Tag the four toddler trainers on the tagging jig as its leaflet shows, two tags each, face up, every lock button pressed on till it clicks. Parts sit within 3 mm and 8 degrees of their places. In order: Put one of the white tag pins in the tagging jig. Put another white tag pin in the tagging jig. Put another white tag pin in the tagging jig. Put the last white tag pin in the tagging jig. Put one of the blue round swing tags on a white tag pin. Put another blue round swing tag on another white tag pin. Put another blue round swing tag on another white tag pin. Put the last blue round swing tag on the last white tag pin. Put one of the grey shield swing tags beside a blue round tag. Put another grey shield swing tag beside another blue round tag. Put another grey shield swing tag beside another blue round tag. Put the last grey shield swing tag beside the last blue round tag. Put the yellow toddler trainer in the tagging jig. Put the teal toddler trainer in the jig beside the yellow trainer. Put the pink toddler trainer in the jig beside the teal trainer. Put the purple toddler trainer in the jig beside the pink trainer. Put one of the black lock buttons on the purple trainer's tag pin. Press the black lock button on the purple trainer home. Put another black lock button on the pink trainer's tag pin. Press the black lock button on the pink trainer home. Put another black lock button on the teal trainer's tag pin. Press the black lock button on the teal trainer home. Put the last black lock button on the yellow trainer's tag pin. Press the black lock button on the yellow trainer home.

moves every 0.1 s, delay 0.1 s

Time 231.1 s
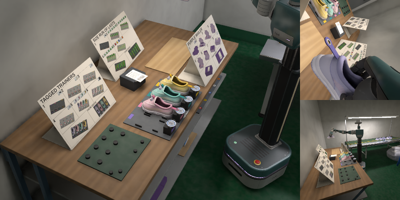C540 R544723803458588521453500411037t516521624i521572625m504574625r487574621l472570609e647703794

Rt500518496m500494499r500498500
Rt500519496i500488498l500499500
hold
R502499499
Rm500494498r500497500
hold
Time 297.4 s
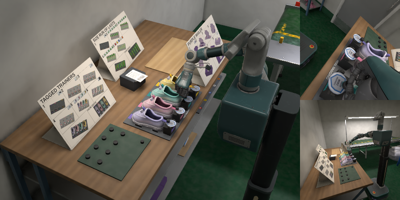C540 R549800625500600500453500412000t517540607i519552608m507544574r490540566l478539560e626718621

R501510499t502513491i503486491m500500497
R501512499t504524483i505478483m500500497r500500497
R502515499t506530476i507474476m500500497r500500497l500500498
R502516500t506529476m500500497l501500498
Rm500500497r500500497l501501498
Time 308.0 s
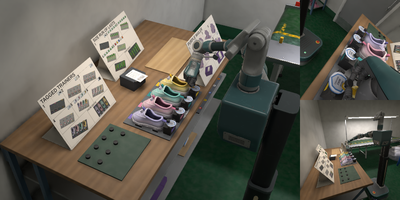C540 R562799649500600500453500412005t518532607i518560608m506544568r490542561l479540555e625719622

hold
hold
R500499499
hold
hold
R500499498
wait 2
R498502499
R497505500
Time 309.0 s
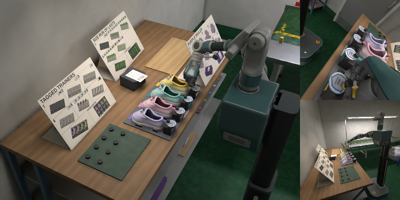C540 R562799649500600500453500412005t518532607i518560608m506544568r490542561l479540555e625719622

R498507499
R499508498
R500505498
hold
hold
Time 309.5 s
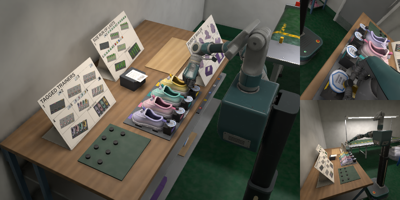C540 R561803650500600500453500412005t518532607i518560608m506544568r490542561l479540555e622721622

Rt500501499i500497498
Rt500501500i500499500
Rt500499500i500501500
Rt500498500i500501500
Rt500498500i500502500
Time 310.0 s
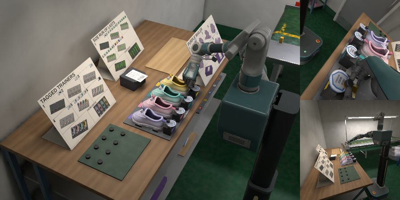C540 R561803650500600500453500412006t518531607i518561609m506544568r490542561l479540555e622721622

Rt500497500i500502500
Rt500497500i500503500
Rt500499500i500503500m500500502r500500502l500500502
Rm500499504l500499502
Ri500501499m500499505l500499503
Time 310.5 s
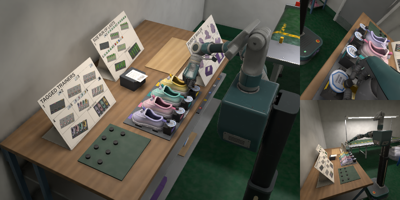C540 R561803650500600500453500412011t518528607i518565609m506544569r490542562l479540556e622721622

R501498499r500500502l500500502
R501492499m500500502l500500502
R501487499r500500502
R500489498m500500501r500499501
Rr500499501
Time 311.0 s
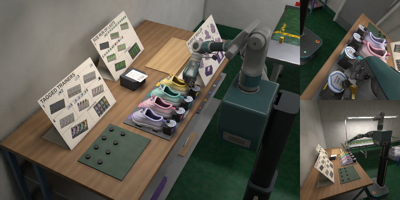C540 R561799650500600500453500412011t518529607i518565608m506543573r490542564l478539559e623720622

Rr500499501
Rr500499501
Rt500503500i500497500
R501499498t500505499i500495500
Rt500505500
Ri501495500
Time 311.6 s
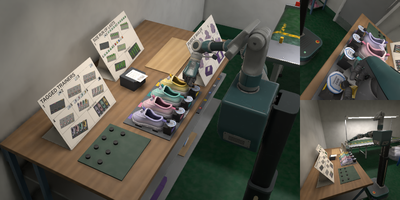C540 R561799650500600500453500412006t518532606i518562608m506543574r490540566l478539559e624720622

Ri501495500
Rt500501500i501495500
Rt500502500i500495500
Rt500503500i500495500
Rt500503500i500495500
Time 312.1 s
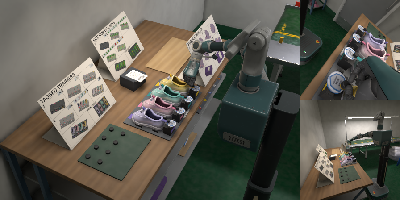C540 R561799650500600500453500412000t518535607i519555608m506543574r490540566l478539559e624720622

Rt500503500
Rt499503500
R502500498t499504499
R503502498t500505499
R502504498t501503497i501496497
R501506498t502507496i502492495m500500497r500500497l501500497
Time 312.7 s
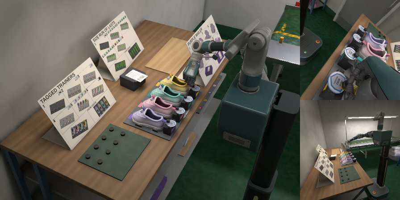C540 R562800650500600500453500412000t517540607i519552608m506543574r490540566l478539559e624720622

R501509499t501501499i501497499e493502501
R501511499t502513492i503487492m500500497r500500497
R501513500t504523483i505478483m500500497r500500497l500500498
R502515500t506529475i507474475m500500497r500500497l500500498
R502516500t506529476i507474476m500500497r500500497l500501498
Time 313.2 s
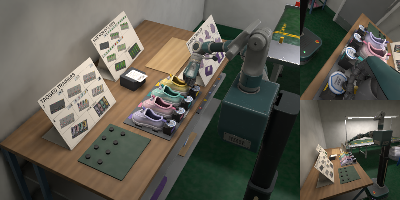C540 R561801649499600500453499412000t518540605i520551606m506543570r490540562l479539556e622720622

Ri507474477m500500497r500500497l501501498
Rt506528477m500500497l501501498
Rm500500497r500501498l500501498
R502515499
R502511499m500501498r499501499
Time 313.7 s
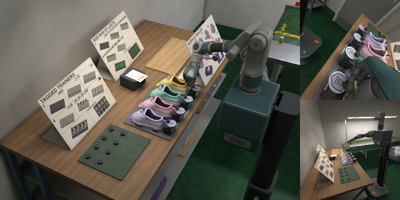C540 R561801649499600500453499412000t518542604i520552605m506543565r491540558l479540552e622720622

R502506499r499501499l500501499
R502502499
R501498499m500501499r500501499
R501494499i507472476r500501499
R501491498i507472475
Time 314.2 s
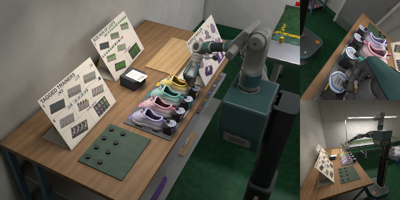C540 R562800650500600500453500412000t517543605i519552606m506544563r490542557l478542551e623720622

R500492497t506526475r500501499
hold
hold
R501499499
R501497499t506526476i507472475
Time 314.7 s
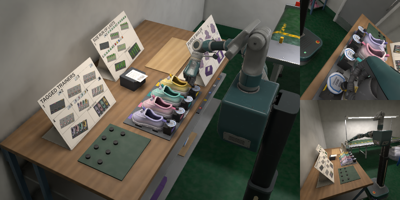C540 R562798650500600500453500412000t517543605i519552607m506545563r490543556l478542551e624718622

R501486498t504517491i504480491m500499502r500499502l500499501
R502473497t500489513i498509513m500499506r500498506l500499503
R506464495t498463517i496536517m500499509l501497506
R511460493i496538512m500500506l501498507
R518461489t498470506i498529505m500500506r500500502
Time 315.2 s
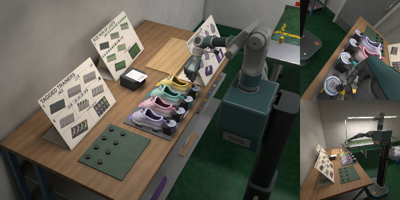C540 R563789649500600500453500412005t517532617i517562620m506544568r490541561l478540554e628715621

R522463487r500500502
R521470487t500495500i500503500r500500502
R515477490t500499500r500500502l500500501
R508487494r500500502
Rr500500502
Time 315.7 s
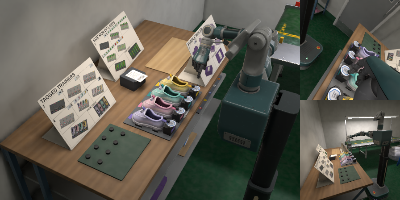C540 R572772644500600500453500412049t515503623i515590624m506544574r490541564l479539559e642706617

Rt500501500i500499500
hold
hold
hold
hold
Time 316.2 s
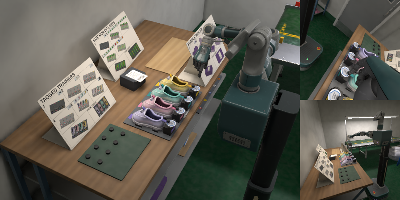C540 R573771644500600500453500412047t515504623i515589624m506544574r490540566l479539560e642706617

hold
hold
hold
hold
hold
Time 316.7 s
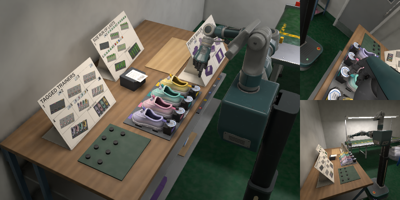C540 R573771644500600500453500412047t515504623i515589624m506544574r490541566l479539560e642706617

done
